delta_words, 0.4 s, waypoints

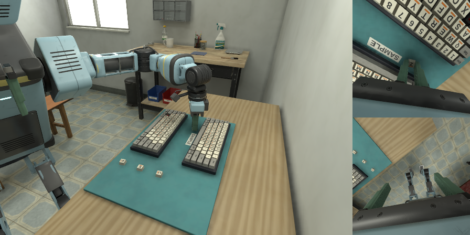R -339 178 294, 0 100 0, -71 0 -71, 110. L 83 416 664, 1 100 0, 0 0 100, 15. Base. Camera 441, 1 50 87, 100 -2 0

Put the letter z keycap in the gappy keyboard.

R right 1 L up 9 tipaway 0 close 15 B500500500
